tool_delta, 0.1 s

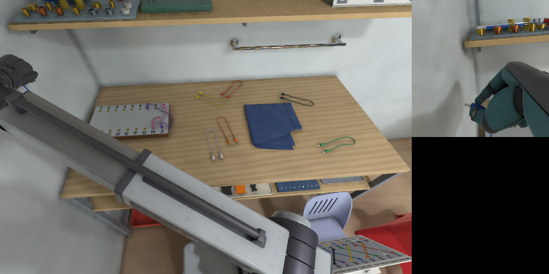R -571 352 479, -66 68 33, 25 -21 94, 0, tips 16 40 122, 16 61 122, 7 33 72, -8 29 66, -17 31 58. Base. Head -5 53. Camera 1606, 0 80 60, 100 0 0

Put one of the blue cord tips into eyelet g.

R464498520500500500501t501508497i501494499m500500500r500500499l501500501 B500500500
